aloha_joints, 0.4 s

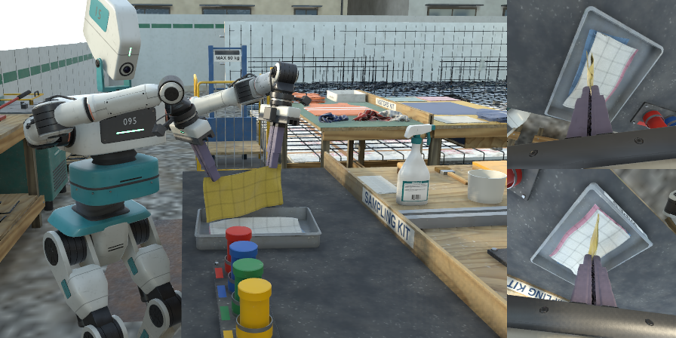R joints 105 21 -87 70 -68 80 -31, 560 -10 189, 10 43 -90, -99 14 -4, 2. L joints 110 26 -95 53 -67 97 -68, 590 185 193, 2 -21 -98, 99 -13 4, 2. Torso joints 267. Base. Camera 1623 -922 558, -69 69 -24, 71 71 0
[1.924, 0.453, -1.656, 0.927, -1.172, 1.698, -1.188, 0.02, 1.839, 0.366, -1.514, 1.225, -1.184, 1.390, -0.544, 0.02, 0.267, 0.000, 0.000, 0.000]

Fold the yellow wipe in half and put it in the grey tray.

[1.906, 0.449, -1.633, 0.902, -1.208, 1.631, -1.349, 0.00, 1.893, 0.400, -1.567, 1.401, -1.304, 1.293, -0.313, 0.00, 0.267, 0.000, 0.000, 0.000]
